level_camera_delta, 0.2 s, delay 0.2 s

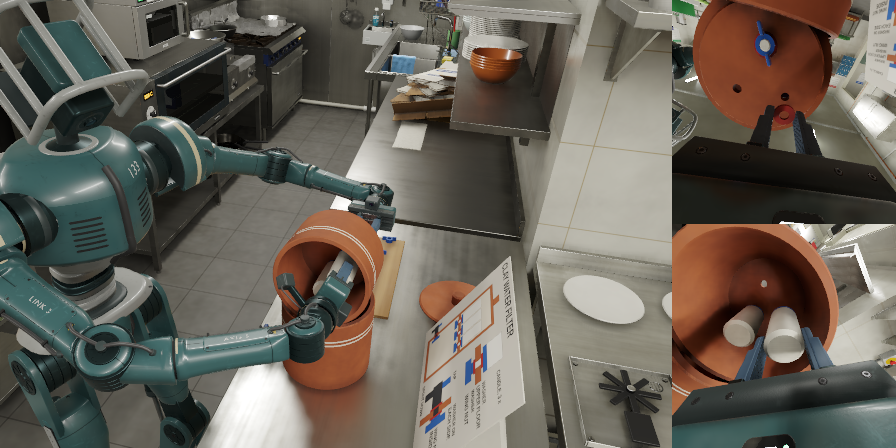R 34 633 858, 28 11 96, 44 -90 -3, 48. L 88 637 1043, -27 -10 -96, 96 1 -27, 28. Base. Camera 919, 2 51 86, 100 -4 0

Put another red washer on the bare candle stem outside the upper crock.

R502500503500500500490 L500500500500500500473
